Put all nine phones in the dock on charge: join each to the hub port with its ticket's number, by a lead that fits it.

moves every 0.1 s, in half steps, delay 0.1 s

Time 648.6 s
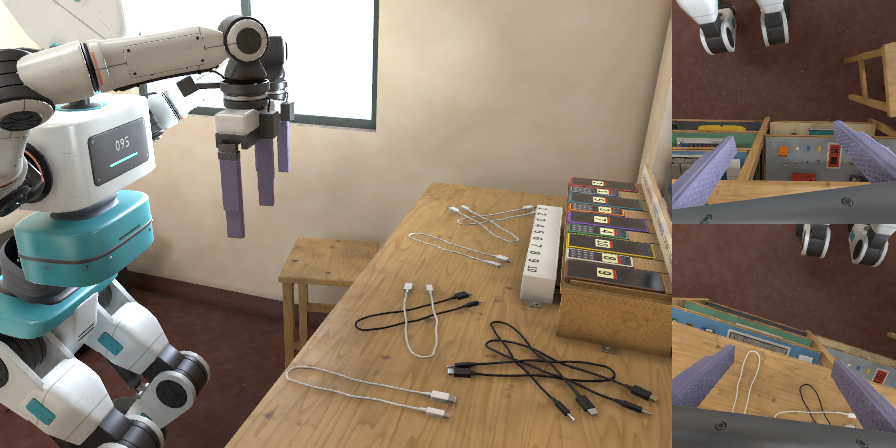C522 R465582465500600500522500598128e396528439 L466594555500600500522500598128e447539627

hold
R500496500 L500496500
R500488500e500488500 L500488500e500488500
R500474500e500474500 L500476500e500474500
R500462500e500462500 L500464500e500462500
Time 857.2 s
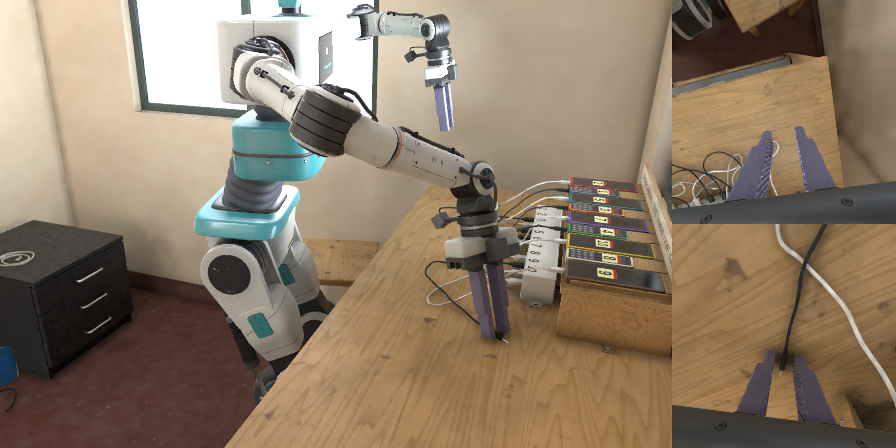C522 R567637469518594471586500551025e494542459 L577588651518598498546494589030e520521713

hold
hold
hold
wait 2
R500494500
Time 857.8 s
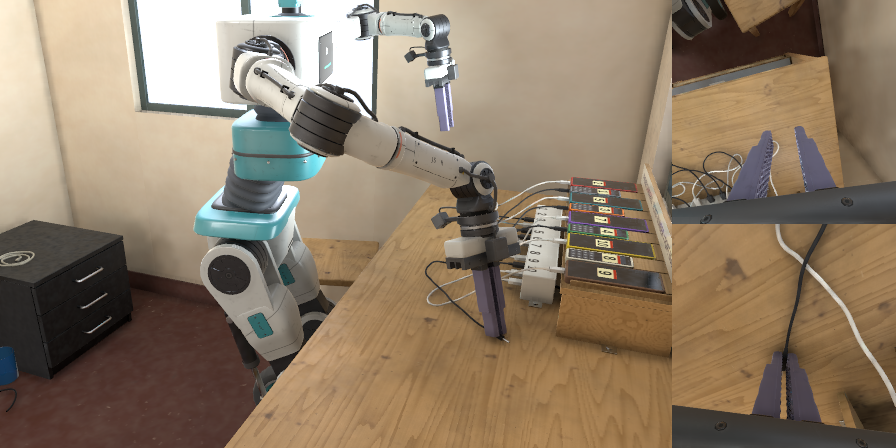C522 R567637469518594471586500551007e494542459 L577587651518598498546494589030e520521713

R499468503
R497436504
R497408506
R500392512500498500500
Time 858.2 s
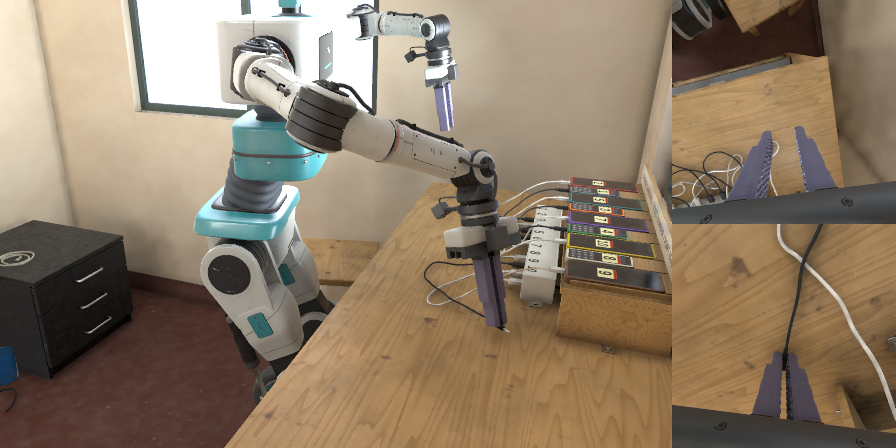C522 R567627469518594471586500551007e491538457 L577587651518598498546494589030e520521713

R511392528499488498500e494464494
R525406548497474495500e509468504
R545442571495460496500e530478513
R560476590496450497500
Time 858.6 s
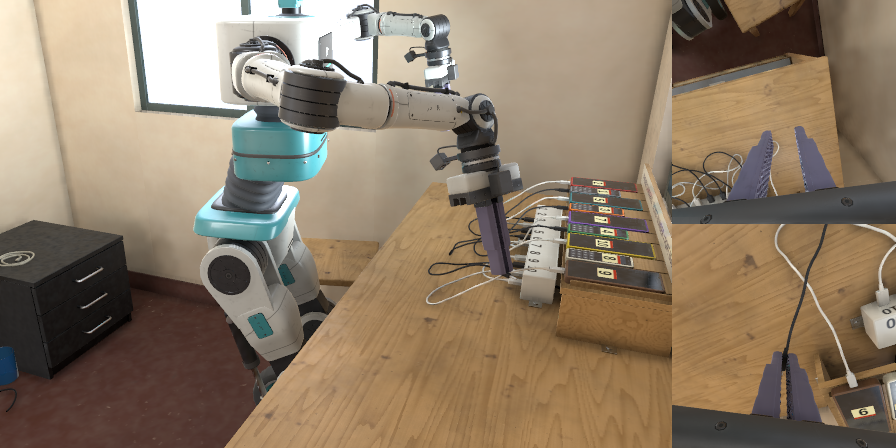C522 R571605477525593472578498563008e492531458 L577587651518598498546494589030e520522713

R567496595497446499500
R568504592498446501500
R566516573502454503500
R561526548503466505500
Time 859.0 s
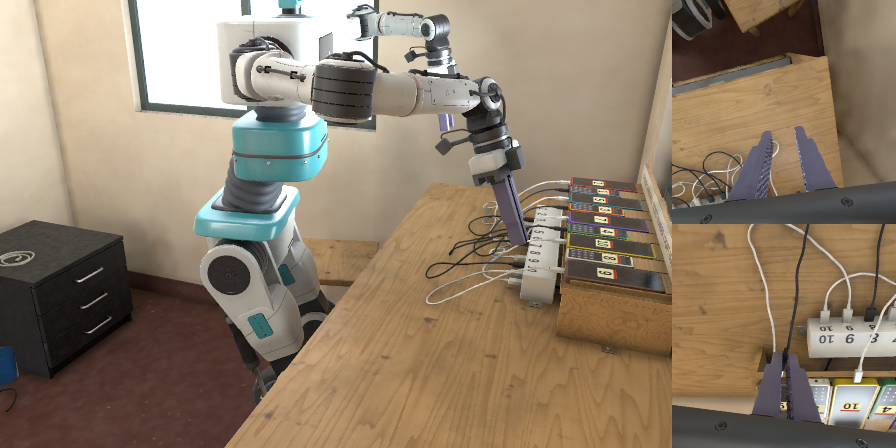C522 R585605497533593482548500588007e506532465 L577587651518598498546494589030e520522713

R551534517503482505500
R536536496
R520524491
hold
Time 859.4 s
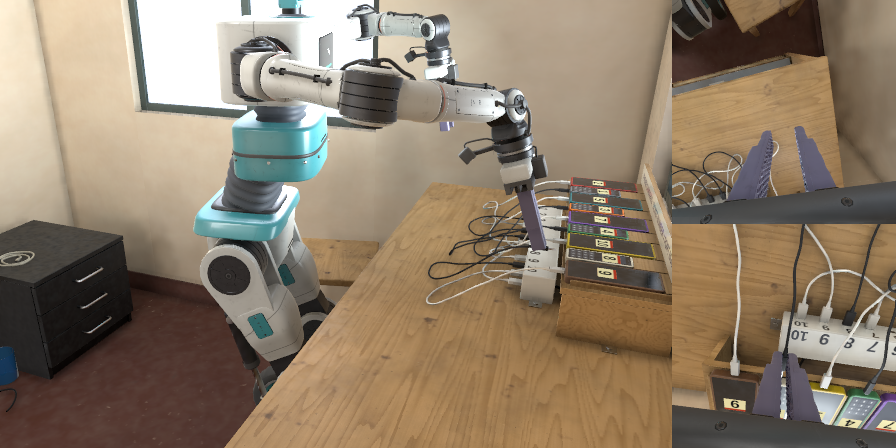C522 R595612500531594487537500593007e511535469 L577587651518598498546494589030e520522713

hold
hold
R507498496
R515498494
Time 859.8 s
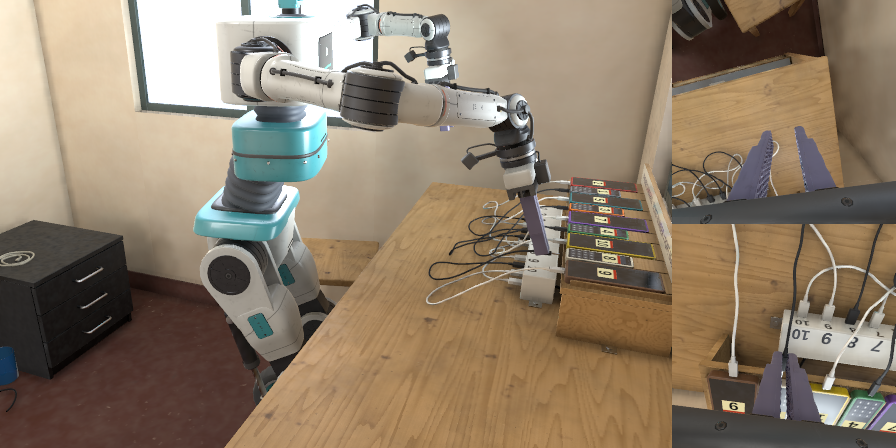C522 R595612500532594487537500593007e512535469 L577587651518598498546494589030e520522713

R517498493e508492507
R517500493
R523500492
R528500489498500497500
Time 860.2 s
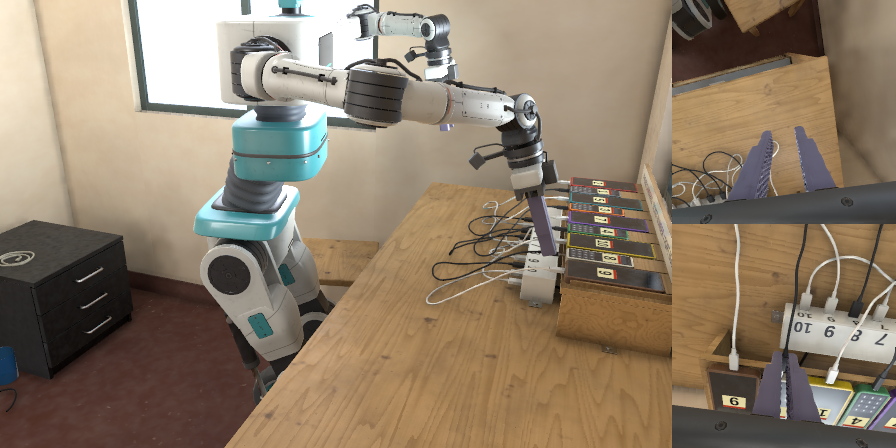C522 R599612499531594487537500593007e514535471 L577587651518598498546494589030e520521713

R525498488
R525498488499502494500
hold
hold
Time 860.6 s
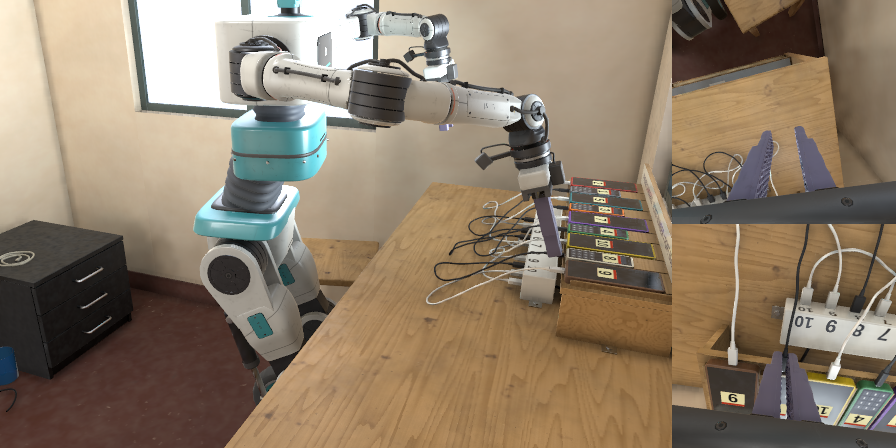C522 R601612498531594487538500593007e515535472 L576587651518598498546494589030e520521713

R509498495499500494500
R501498497498500497500
R500498500499500498500
hold
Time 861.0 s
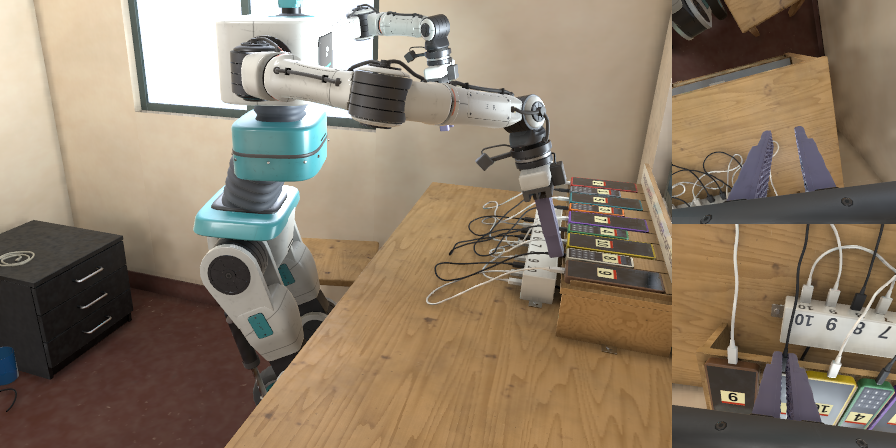C522 R601612498531594487537500593007e515535472 L577588651518598498546494589030e520522713

R502498499
hold
R502498499500500500523
hold
hold
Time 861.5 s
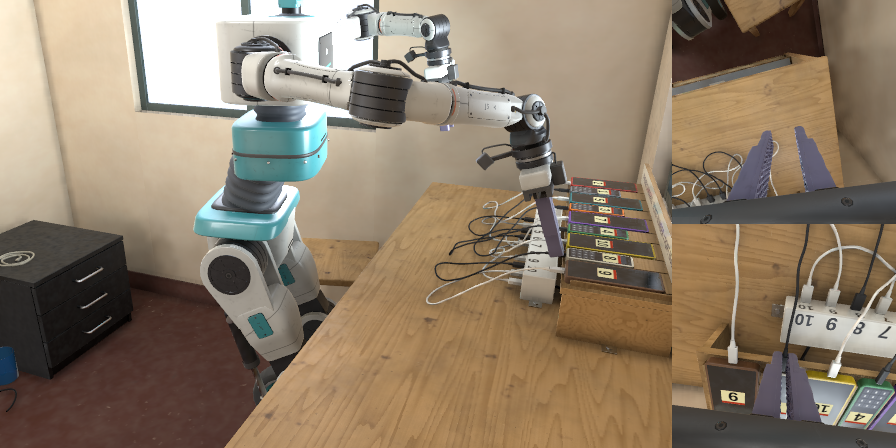C522 R601612498531594488537500593007e515535472 L577587651518598498546494589030e520521713

hold
hold
hold
R497496502499500498500
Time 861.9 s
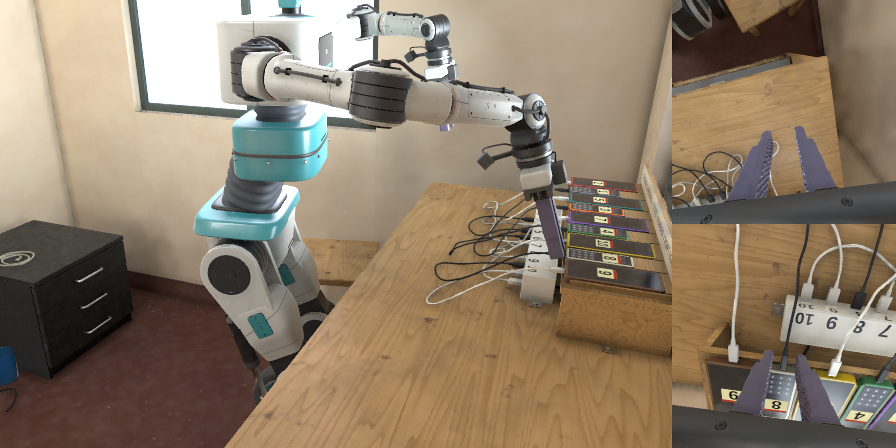C522 R601612498531594487537500593030e515535472 L577587651518598498546494589030e520521713

R490468503499500494500
R480436505497500490500
R446422503494496490500
R412426503495490491500e425468448
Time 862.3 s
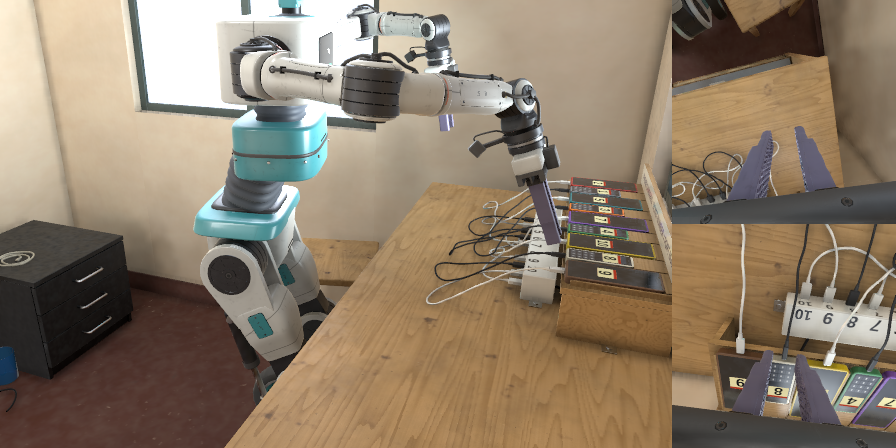C522 R595600499537592485536500593030e508531467 L577588651518598498546494589030e520521713

R391440502496486497500e413474448
R381456500497484504500e410484454
R378464500498484505500
R380464499498486505500
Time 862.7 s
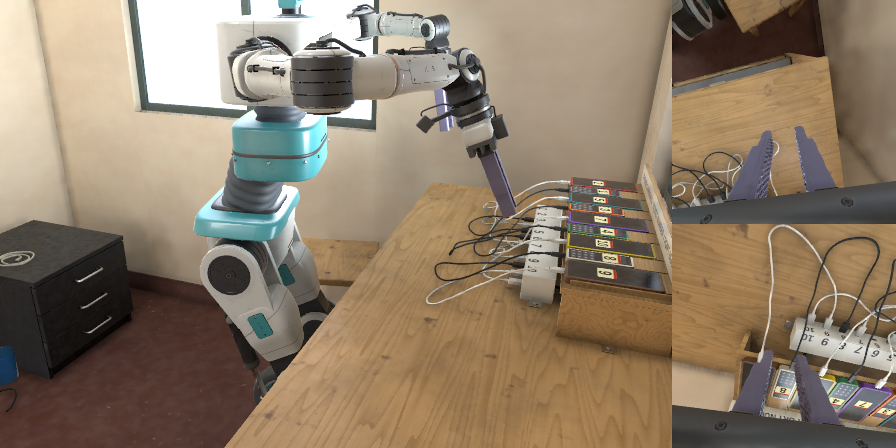C522 R571589499540591488526502597030e488527456 L577588651518598498546494589030e520522713

R396470499497488506500
R422478500496490505500
R459490500
R487498501
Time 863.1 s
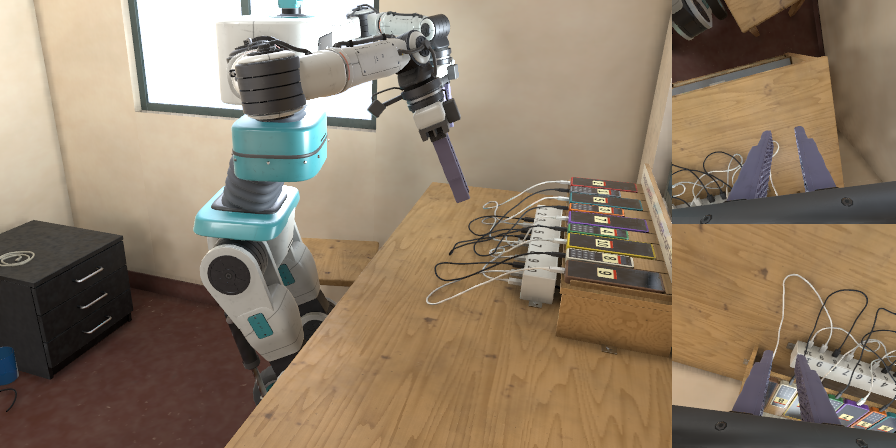C522 R554584498540591488519504598030e475528453 L577587651518598498546494589030e520522713

hold
R500500500501500502500
hold
hold
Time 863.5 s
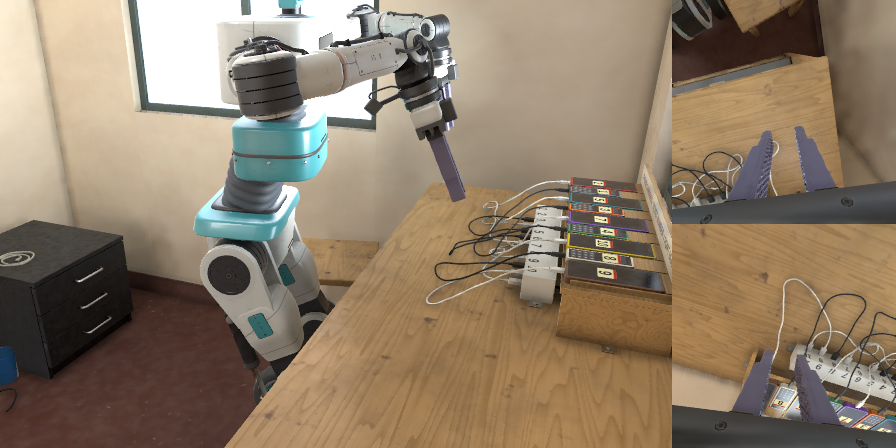C522 R553584499539591489519504598030e475528453 L577587651518598498546494589030e520522713

hold
hold
hold
hold
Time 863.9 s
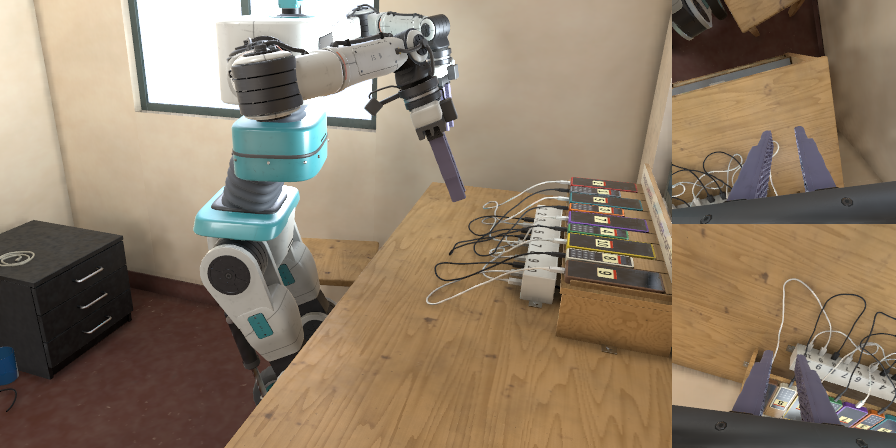C522 R553584499539591489519504598030e475528453 L577587651518598498546494589030e520522713

hold
hold
hold
hold
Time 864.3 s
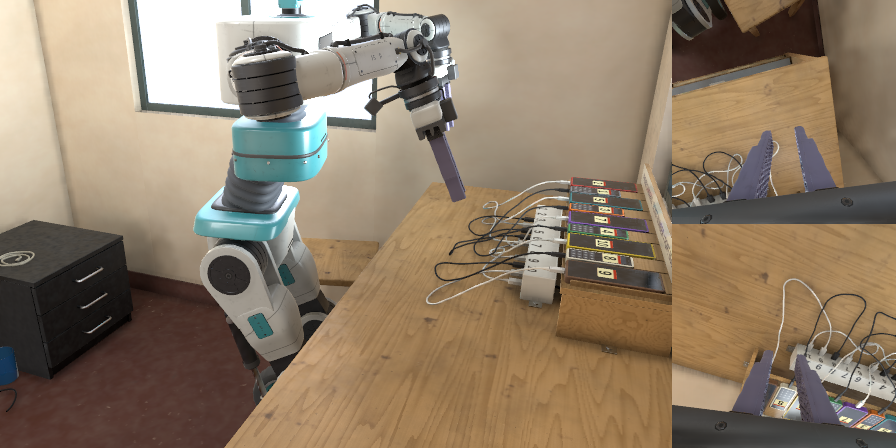C522 R553584498539591489519504598030e475528453 L577587651518598498546494589030e520522713

done
